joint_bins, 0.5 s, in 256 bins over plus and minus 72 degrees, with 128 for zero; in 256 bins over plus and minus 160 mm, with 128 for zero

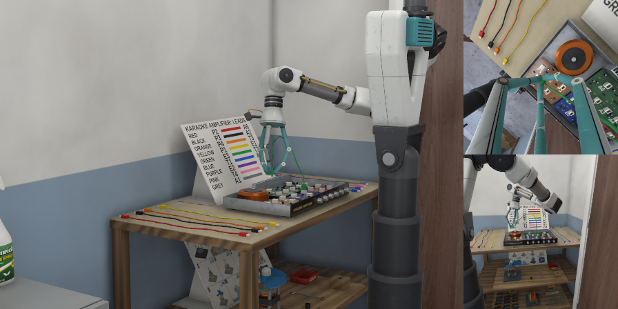R joints 39 45 -42 113 73 -101 130, 495 -199 973, -9 23 -97, 20 -95 -24, 6, tips 0 -4 197, 10 5 199, -11 6 199. Torso joints 497. Base. Camera -606 1649 1345, 55 -82 -15, -83 -56 0

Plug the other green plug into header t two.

113 155 139 135 144 145 47 5 128 127 128 127 129 128 128 129 128 128 128 128 128
